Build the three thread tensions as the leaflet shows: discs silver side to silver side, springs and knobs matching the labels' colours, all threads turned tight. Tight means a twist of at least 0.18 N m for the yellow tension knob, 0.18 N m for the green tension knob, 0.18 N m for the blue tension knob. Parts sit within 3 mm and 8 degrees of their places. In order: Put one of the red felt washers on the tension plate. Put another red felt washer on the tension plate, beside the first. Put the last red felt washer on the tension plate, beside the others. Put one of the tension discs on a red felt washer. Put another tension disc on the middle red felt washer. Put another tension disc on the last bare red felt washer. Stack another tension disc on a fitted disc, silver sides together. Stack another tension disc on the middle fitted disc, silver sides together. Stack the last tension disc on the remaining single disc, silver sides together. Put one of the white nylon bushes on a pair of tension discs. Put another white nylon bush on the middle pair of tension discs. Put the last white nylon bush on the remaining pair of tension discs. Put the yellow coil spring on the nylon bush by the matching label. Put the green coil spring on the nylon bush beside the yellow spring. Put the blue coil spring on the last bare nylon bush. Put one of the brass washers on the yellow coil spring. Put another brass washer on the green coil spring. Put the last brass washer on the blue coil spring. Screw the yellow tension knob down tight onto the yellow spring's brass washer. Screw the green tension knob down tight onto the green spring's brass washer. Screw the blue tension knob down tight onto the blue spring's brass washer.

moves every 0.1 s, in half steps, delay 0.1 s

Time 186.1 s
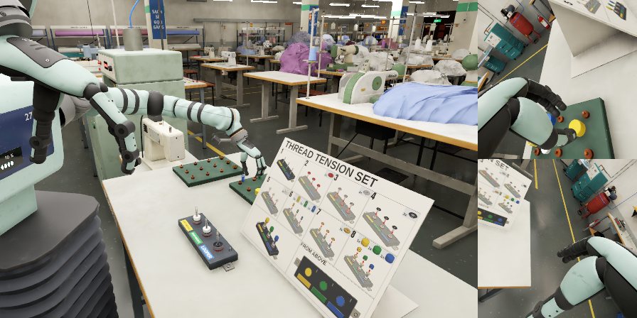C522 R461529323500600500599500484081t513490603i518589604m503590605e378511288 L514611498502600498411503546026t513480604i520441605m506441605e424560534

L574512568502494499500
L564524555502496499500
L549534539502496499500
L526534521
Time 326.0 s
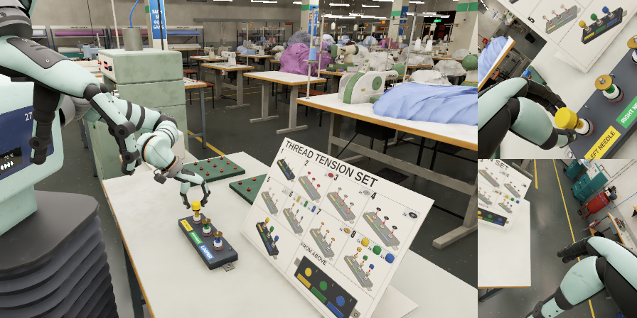C522 R461529323500600500599500484081t513490603i518589604m503590605e378511288 L468614450502600500412502453028t513481605i520441605m505440606e438574513

L498496501
hold
Lt500496500i500503500m500504500
L498498501500504500500t500494500i500505500m500506500
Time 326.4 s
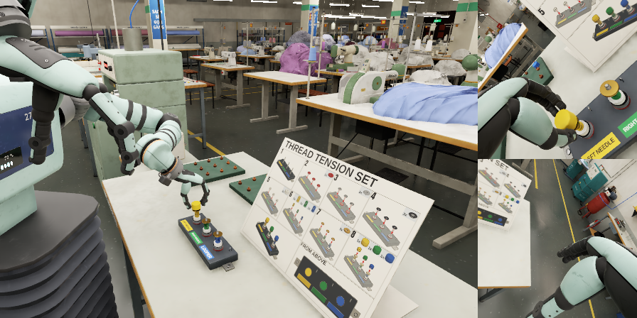C522 R460529323500600500599500484081t513490603i518589604m503590605e378511288 L468614450502600501414503450028t513481605i520441605m505440606e438574512

L498498501500510500500i500505500
L498498501500520500500t501491498i499503499m500503498
L498496501500534500500t502480493i499508497m499507496
L497498502500562500500t503474490i498511496m499510495
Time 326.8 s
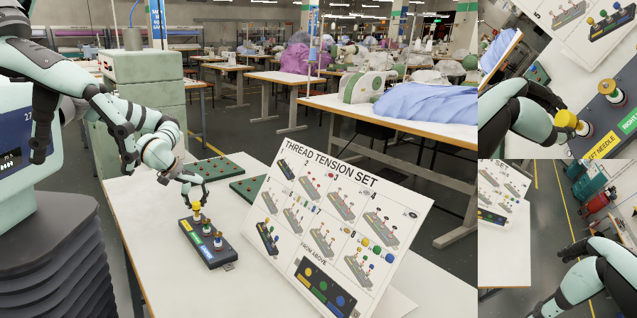C522 R460529323500600500599500484081t513490603i518589604m503590605e378511288 L468614450502600501408502460020t513477605i520444605m505445605e435576515

L499496503499588498500t502477491m500509496
L499496503499602498500t502476490i498513496m500510496
L498496501499604498500
L498496501498602501500t502477491
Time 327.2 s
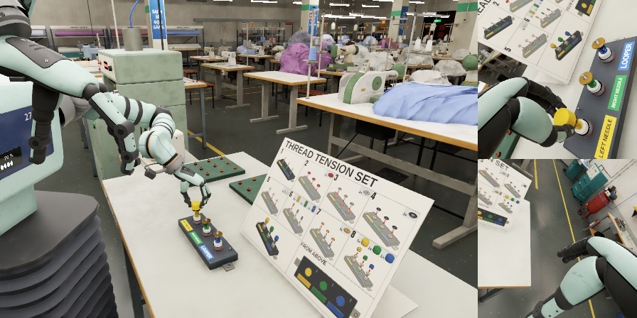C522 R460529323500600500599500484081t513490603i518589604m503590605e378511288 L468615450502600500403502525017t513475604i520444605m505445604e426565531

L497496499498602501500t502479491i499512496m500510496
L497496499498600501500t501480492m500509496
L498496501498596501500t502482494i499510497m500508497
L498496501498594501500t503483494
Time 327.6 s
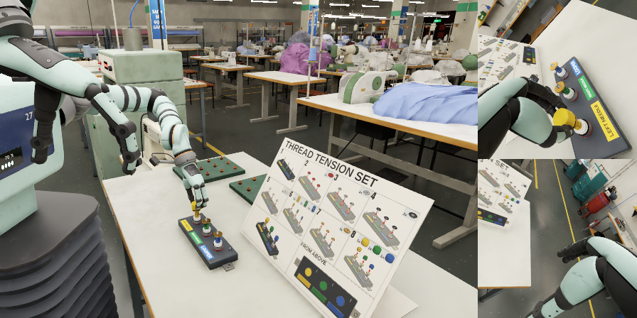C522 R461529323500600500599500484081t513490603i518589604m503590605e378511288 L468615450501600499448501585018t511475604i520444605m505445605e425552535

L498496501498594501500t503482494
L498496501498598501500
L497496499498600501500t502481493i498511497m500509496
L497496499498600501500
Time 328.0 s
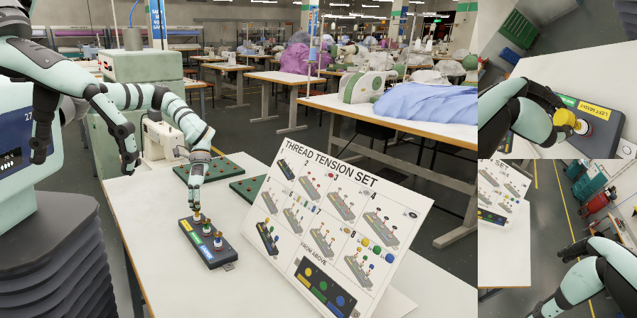C522 R461529323500600500599500484081t513490603i518589604m503590605e378511288 L468615451500600498518502598018t512475604i520444605m505445605e433555528

L496496501500602500500
L496494501502602499500t504480492m500510496
L496496501502600499500t504479492i499511496
L496496501502600499500
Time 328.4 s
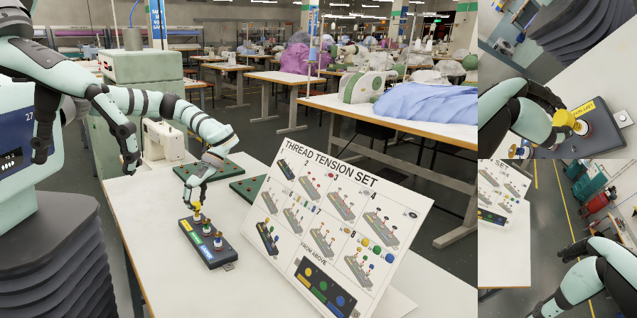C522 R461529323500600500599500484081t513490603i518589604m503590605e378511288 L468615450498600498581503558018t511475604i519444605m504445604e444558514

L494494502502598499500
L495494503502566499500
L497496502502526499500
hold
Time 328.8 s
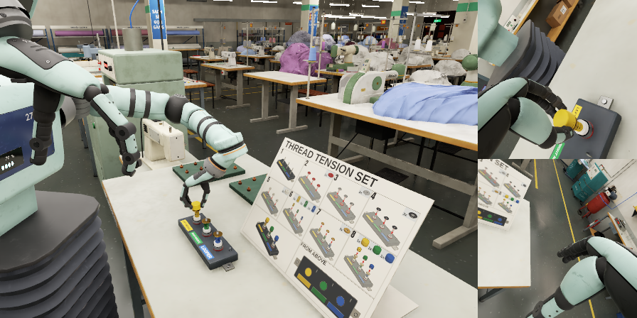C522 R461529322500600500599500484081t513490603i518589604m503590605e378511288 L468615450497600499600503504018t511476604i520445604m504446604e449557504

L496494505t504478492m501507497
L497498502500500500500
hold
hold
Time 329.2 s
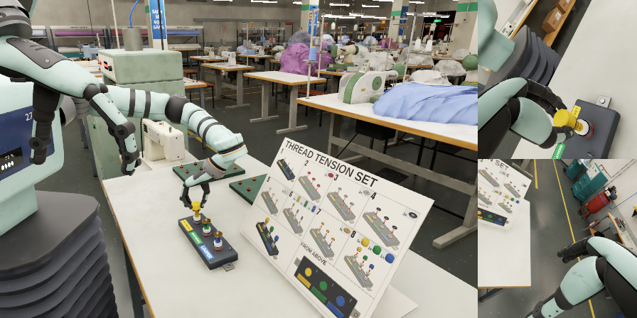C522 R461529323500600500599500484081t513490603i518589604m503590605e378511288 L468615450497600498600503502018t512476604i520445604m505446604e450557504

hold
Lt504479492i499509497
L496496505502494499500t502489497i499504499m500504499
L496494505503482498500t500501500i499500500m500499500
L496496505503448498500i500499500
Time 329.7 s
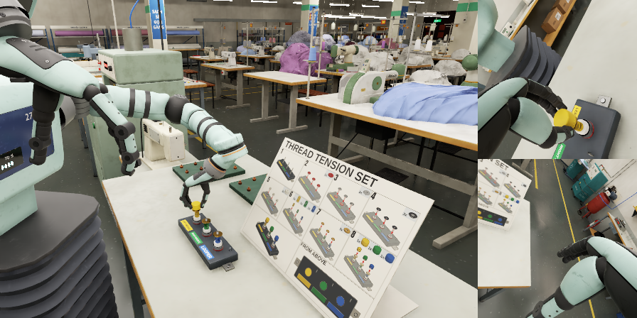C522 R461529323500600500599500484081t513490603i518589604m503590605e378511288 L468615450497600499600503505019t512477604i520445604m506446605e449557505

L496496505502412499500t500501500i500498500m500499500
L496496505500396500500t501501500i500498500m500498500
L498496504500392500500i500498500
L499498503500392500500i500499500
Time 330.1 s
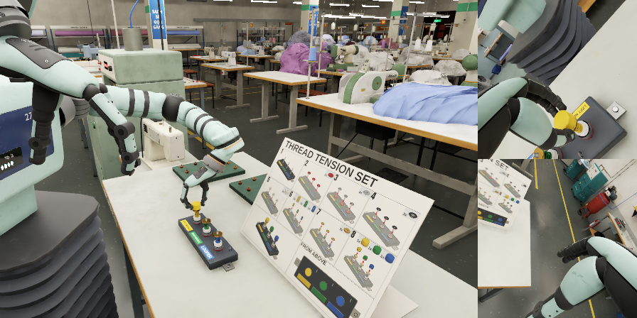C522 R460529323500600500599500484081t513490603i518589604m503590605e378511288 L468614450498600499578502563024t511480604i520443604m506443605e440558519

L498498501497392499500i500501500m500499499
L498498501497392499500
L498496501499394498500
L498496501499396498500i500501500m500501500
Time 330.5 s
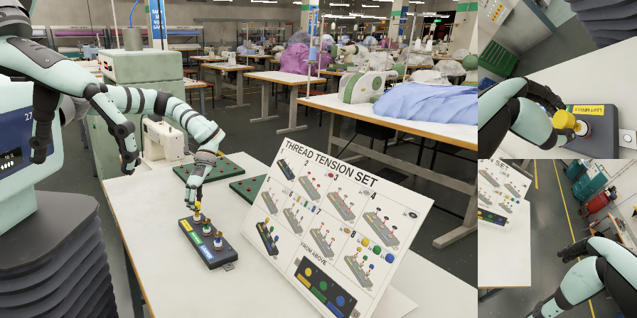C522 R460529323500600500599500484081t513490603i518589604m503590605e378511288 L468615450499600499508501600025t511480604i520443605m506441604e429554532

L498498501497400499500
L494496499497404499500i500502499e476518514
L496494498499402498500i500503499
L499496498498396497500
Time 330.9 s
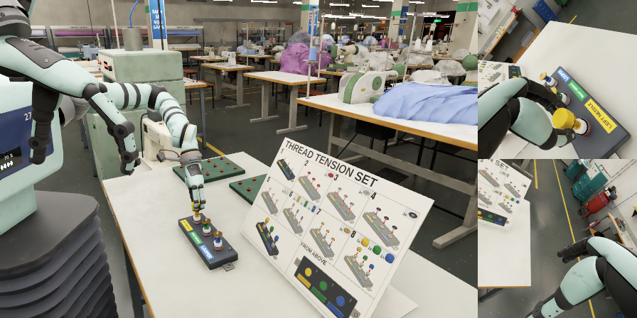C522 R460529323500600500599500484081t513490603i518589604m503590605e378511288 L467615450500600500439500579025t511480604i520443604m506441605e424557535

L500494500497394495500m500502500
L498492501498392497500
L498494501499392498500i499503500m500502500
L497496499501396497500
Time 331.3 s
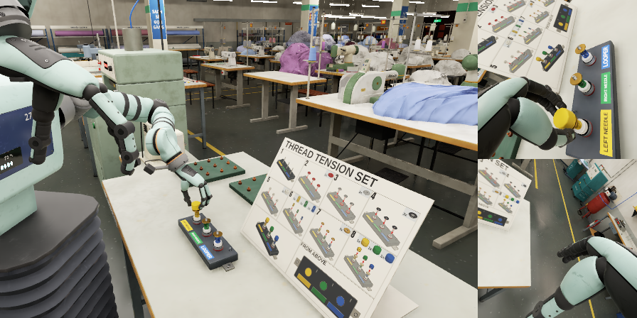C522 R461529323500600500599500484081t513490603i518589604m503590605e378511288 L468615451501600499401501511024t512480604i521443604m506442605e429572525

L496496498502402496500m499500500e551538414
L498494497502426496500i499503499m500499500e552498435
L501492497502464496500
L498494501501488497500
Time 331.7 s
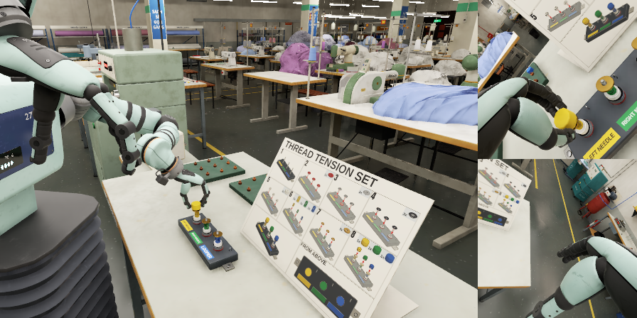C522 R461529323500600500599500484081t513490603i518589604m503590605e378511288 L468614450502600501412502452024t512480604i520444604m505443605e438575512

Li499502499
hold
L498498501500502500500t501496500i500497501m500504500
L498498501500506500500t502488498i500503500m499505499
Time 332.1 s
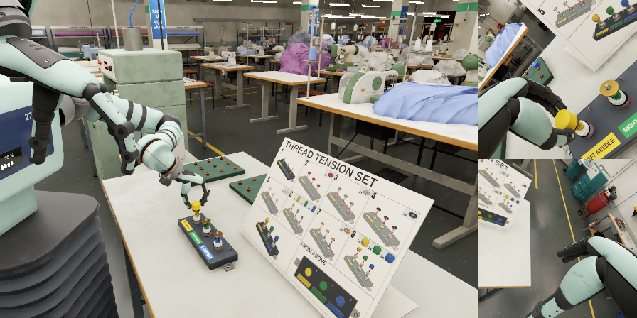C522 R460529323500600500599500484081t513490603i518589604m503590605e378511288 L468614450503600501414503450024t512480604i520444604m506442605e438575512

L496498501500514500500t503475492i499510498m499510496
L497496502500524500500
L498498504498544501500m500510496
L499498503498574501500t502476490i498512496m500511495
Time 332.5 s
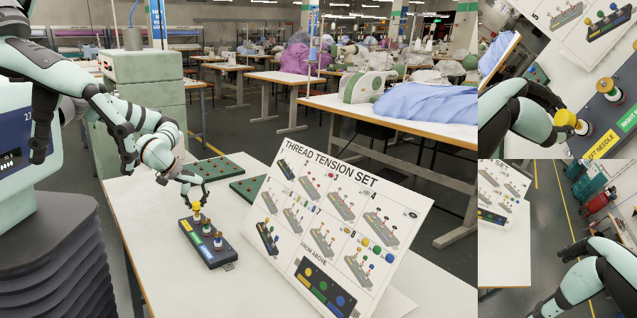C522 R460529323500600500599500484081t513490603i518589604m503590605e378511288 L468614450502600501407502463019t513476604i520444605m505445604e434576517

L499496503499594498500t502473488i498513495m500513494
L499496503499600498500t502471487i498514495m499514494
L498496501499602498500t502471486e465426563
L498498501497602499500t501472487
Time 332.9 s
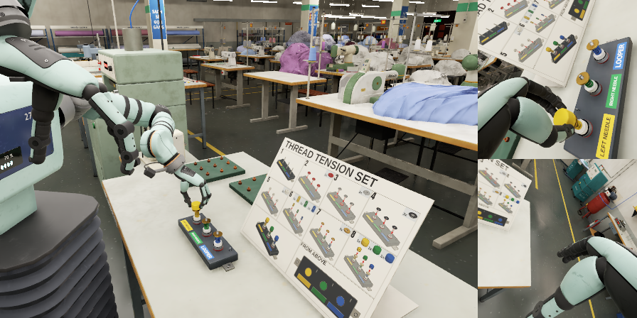C522 R460529323500600500599500484081t513490603i518589604m503590605e378511288 L468615450502600500405501531018t514475604i519444604m505445604e425564531

L498498501498600501500t501474488i499513496m500513494
L498496501498598501500t500475489m501513495
L499496503497594499500t500477490i499512496m501512495
L501496502497592499500t501478491i498511497
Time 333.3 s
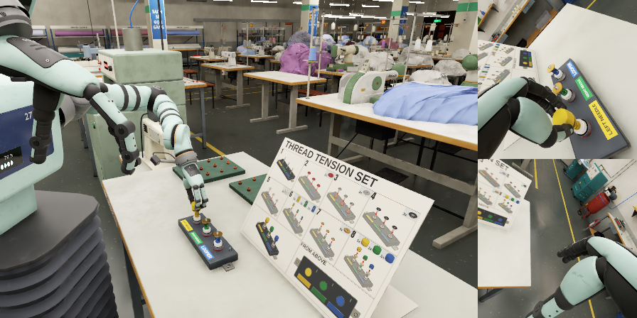C522 R461529323500600500599500484081t513490603i518589604m503590605e378511288 L468615450501600499452501588017t512474603i520445604m505444604e426551535

L500496500498594501500t501480492i498510497m500512495
L500496500498598501500
L499496498498600501500t501481493m500511496
L497496499498602501500
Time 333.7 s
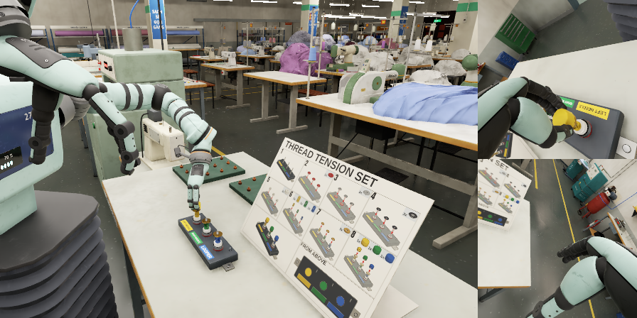C522 R461529323500600500599500484081t513490603i518589604m503590605e378511288 L468615451500600498522502597018t512475603i520444605m505444604e433555528

L497496499500600500500t501480492
L497496499503600501500
L496496501503600501500t502478492m499512495
L496496501502600499500t502476490i498511496m499513494
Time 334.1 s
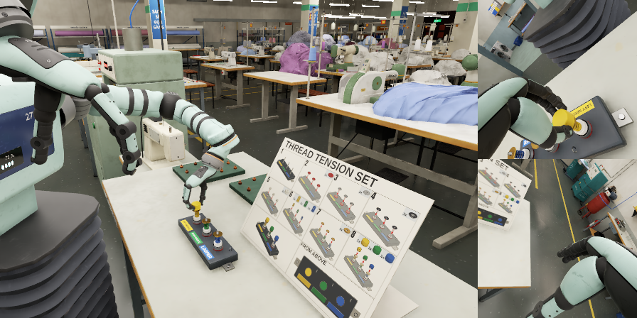C522 R461529323500600500599500484081t513490603i518589604m503590605e378511288 L468615451498600498583503555018t511475603i520445604m505444604e444558513

L496496501502588499500
L496496501503550501500t503475490i499510497
L496496501503516501500
Lt503474489
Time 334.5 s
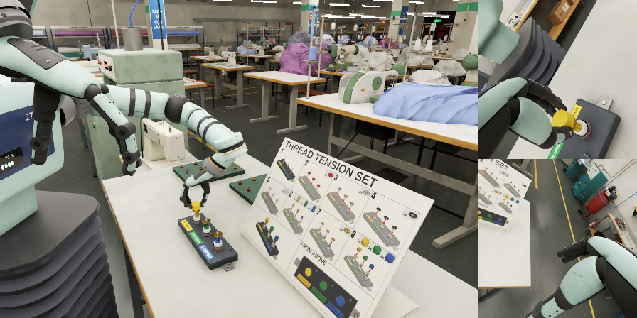C522 R461529323500600500599500484081t513490603i518589604m503590605e378511288 L468615450497600499600503509018t511476604i520446604m504445604e449557505

hold
L497496502500500500500t503475490m501512496
hold
hold
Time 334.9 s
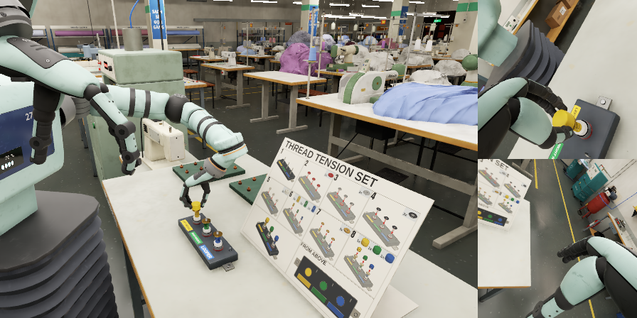C522 R461529323500600500599500484081t513490603i518589604m503590605e378511288 L468615450497600499600503508018t511476604i520446604m505444604e449557505

L497498502
Lt502481493i498507497m499509496
L497496502502496499500t501493498i499502499m500503499
L496496501502486499500t500501500i500499500m500499500
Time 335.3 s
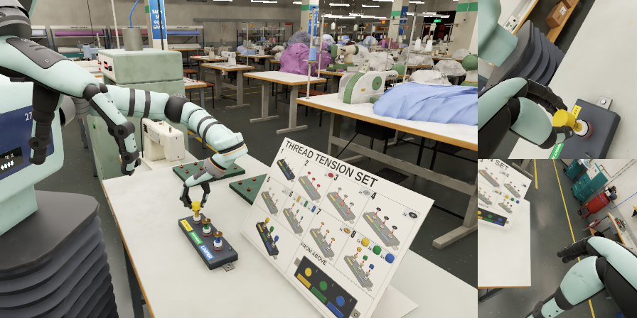C522 R461529323500600500599500484081t513490603i518589604m503590605e378511288 L468615450497600499600503508018t511476604i520446604m506444605e449557505

L496496501500452500500t500501500i500499500
L497496502500416500500t500501500i500498500m500498500
L498496504500400500500t501501500i500498500m500498500
L498498504500396500500i500498500m500498500
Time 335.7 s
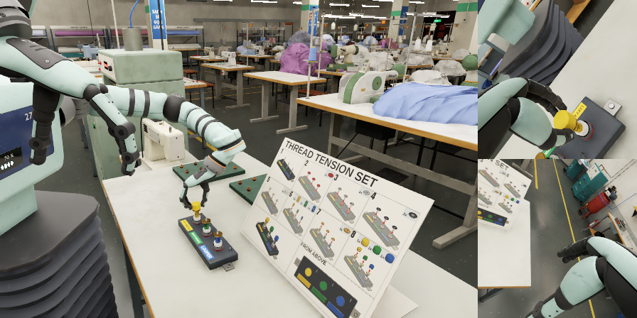C522 R461529323500600500599500484081t513490603i518589604m503590605e378511288 L468615450498600499586502551023t510479604i520444604m506442605e443558516

L497498502500396500500i500499500
L498496501497396499500t501502500
L498496501497396499500e447474558
L498498501499396498500t501501500
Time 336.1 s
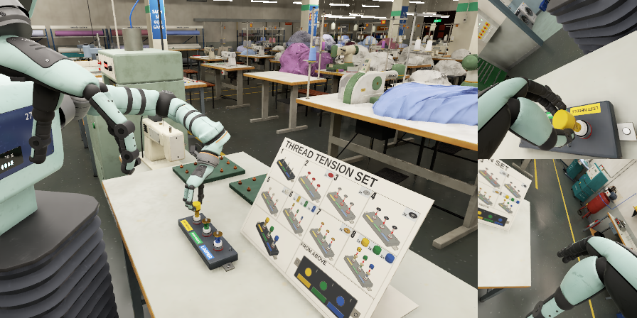C522 R460529323500600500599500484081t513490603i518589604m503590605e378510288 L468615450499600498525502597026t511480604i520442604m506441605e431555530

L498498501499398498500
L496496501497404499500
L494496499498404501500i500500501e475532513
L496498498500400500500
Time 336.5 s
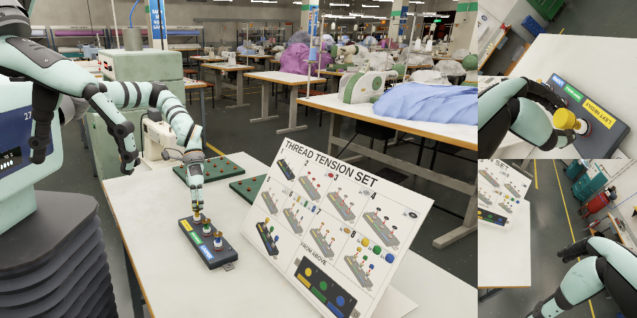C522 R460529323500600500599500484081t513490603i518589604m503590605e378510288 L468615451500600499452501588027t512481604i520441605m506440605e424553535

L500496500499394496500
L500494500499392496500
L500496500501394497500i500501499
L499496498501394497500
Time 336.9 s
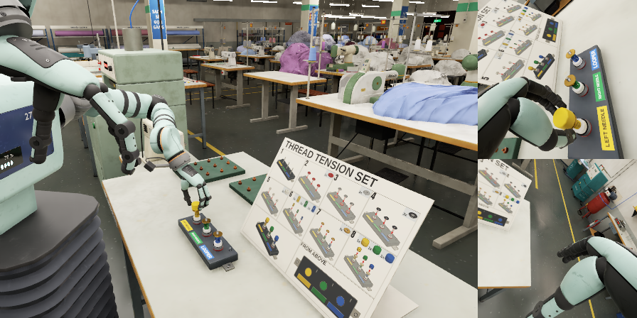C522 R460529323500600500599500484081t513490603i518589604m503590605e378511288 L468615451501600499404501527027t512481604i521441606m506440605e427568528

L499496498502398499500e544564416
L499496498503406498500e552536416
L499494498505430497500i499501500
L502494499503468498500
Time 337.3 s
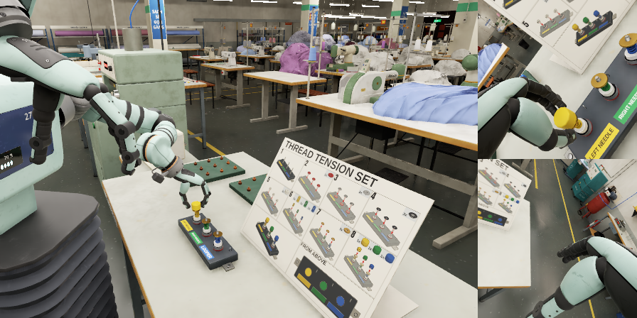C522 R461529323500600500599500484081t513490603i518589604m503590605e378511288 L467615450501600500410501457027t512481604i521441605m506441605e436577513

L500494500502492499500
L498496501i500499500
hold
L498498501500502500500t501496501i500503501m500504501
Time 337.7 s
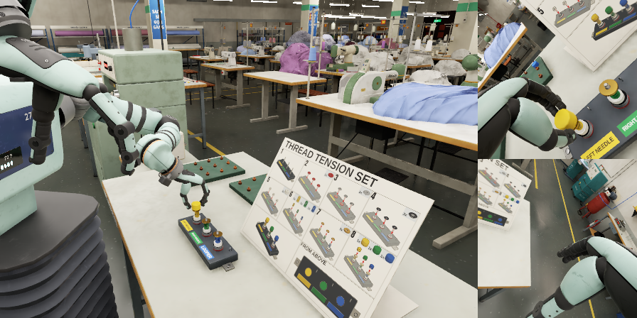C522 R460529323500600500599500484081t513490603i518589604m503590605e378511288 L468614450502600501413502450027t512481604i520441605m506441605e437576512

L498496501500506500500
L498496501500514500500t501496500i500504500m500505500
L498498501500526500500t501494499i500503499m499503499
L497498502500548500500t502480493i499510497m499509496
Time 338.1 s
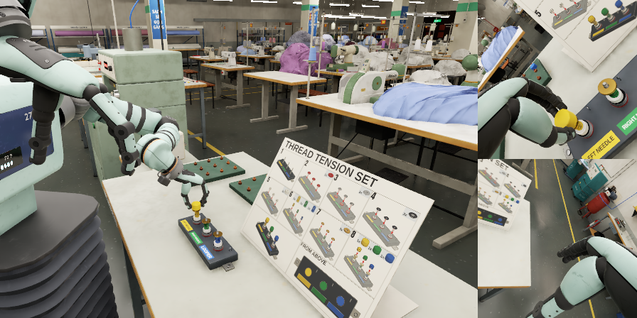C522 R461529323500600500599500484081t513490603i518589604m503590605e378511288 L468614450502600501410502457022t513478605i520444606m506444606e435578514

L497496502499576498500t503470487i498515495m499513494
L498496501499594498500t502472488
L498496501499600498500t502474490i498516495m500513495
L498496501497602499500t502476490i498515495m500512495
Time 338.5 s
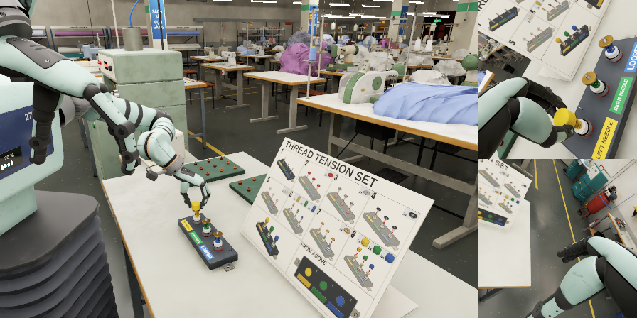C522 R460529323500600500599500484081t513490603i518589604m503590605e378511288 L468615450502600500401502514017t512475604i520444605m505446605e426569529

L497496499498602501500t503479492i498513496m500511496
L497496499498600501500t503483494i498510497m500509497
L496496501498596501500t503486496i498508498m500507498
L497496502498596501500t503490497i498507498m500506498
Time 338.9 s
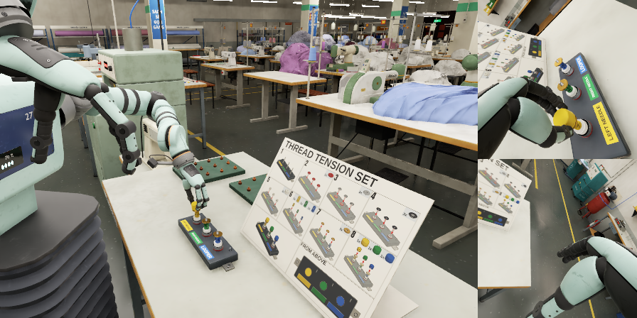C522 R461529323500600500599500484081t513490603i518589604m503590605e378511288 L468615450501600499439501579018t511475604i521444605m505445605e424555535

L498498501498596501500t503491498i499506499m500505498
L498496501498598501500t503492498
L496496501498600501500t502489497i499508498m500506498
L496496501500600500500t502487496i499509497m500507497
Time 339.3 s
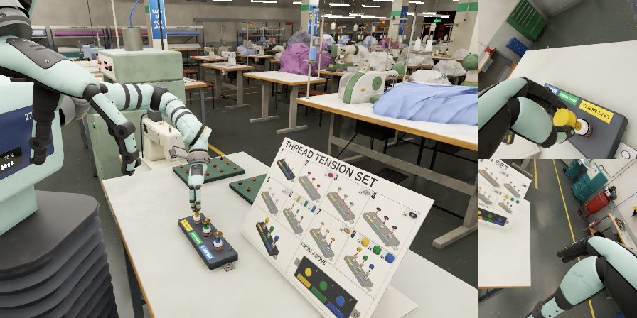C522 R461529323500600500599500484081t513490603i518589604m503590605e378511288 L468615450500600498508502600019t512476604i520444606m505445605e431555530

L496496501500600500500
L496496501500600500500t503486496m500508497
L497496502502600499500t504483495i498509497
L497496502502600499500t504481494i498510497m499509497
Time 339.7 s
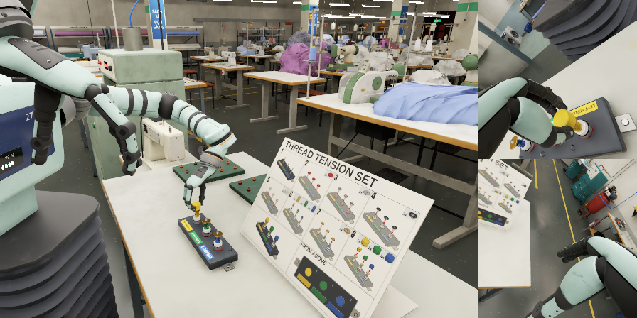C522 R461529323500600500599500484081t513490603i518589604m503590605e378511288 L468615450498600497575503567018t511476604i520445605m505445605e442559516

L497496502502600499500
L497496502502580499500
L497496502504540499500m500507497
Lt503484495i499508498m501506498
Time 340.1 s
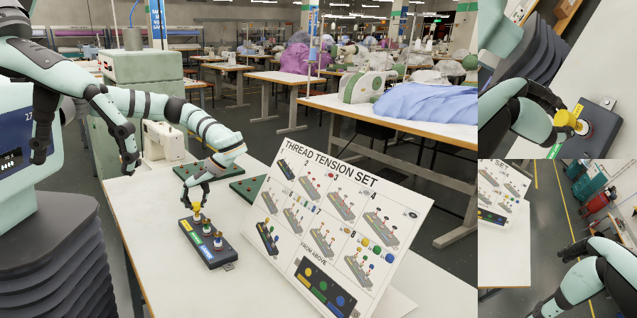C522 R461529322500600500599500484081t513490603i518589604m503590605e378511288 L468615450497600499600503508018t512477604i520445605m504447605e449558505

L496496505502500499500
Lt502483495
L497498502500500500500
hold
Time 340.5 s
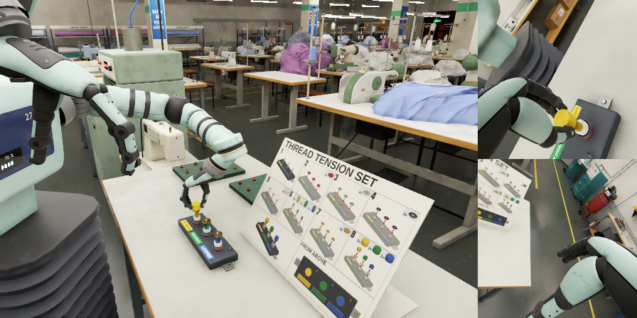C522 R461529323500600500599500484081t513490603i518589604m503590605e378511288 L468615450497600500600503506018t512477604i520445605m505446605e449558504

hold
hold
L498496504502494499500t501489497i499505498m500504498
L496496505502484499500t500497500i500501500m500501500
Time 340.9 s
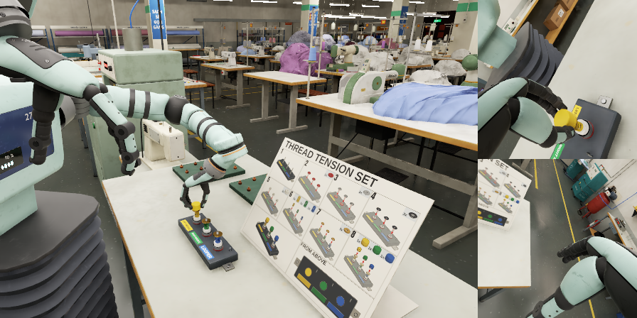C522 R461529323500600500599500484081t513490603i518589604m503590605e378511288 L468615450497600500600503507019t512477604i520445605m506446605e449558504

L496496505500448500500t500501500i500499500m500499500
L496496505500412500500t501501500i500498500m500499500
L496498505500398500500t501501500i500498500m500498500
L498498504499394498500t502501500i500497500m500497500
